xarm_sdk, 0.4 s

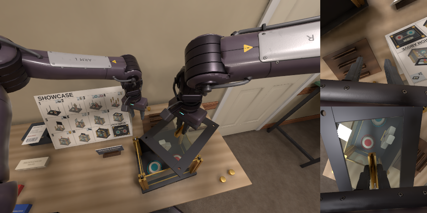R 386 -63 269, -1 0 -100, 66 75 0, 14. L 527 142 160, -1 0 -100, 25 97 0, 44. Base. Head 3 46. Camera 137 5 641, 70 4 -72, 5 -100 0
right.set_servo_cartesian([386.3, -62.6, 269.3, -179.9, -0.3, 138.8])
right.set_gripper_position(106)
left.set_servo_cartesian([527.5, 142.1, 160.5, -180.0, -0.5, 165.5])
left.set_gripper_position(343)
base.move(0.0, 0.0, 0.0)
head.move(3.0, 45.7)

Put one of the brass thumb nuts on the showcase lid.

right.set_servo_cartesian([384.5, -57.4, 271.7, -179.7, -0.3, 139.8])
right.set_gripper_position(56)
left.set_servo_cartesian([528.1, 141.1, 160.2, -180.0, -0.4, 165.4])
base.move(0.0, -0.1, 0.0)
head.move(3.1, 45.7)
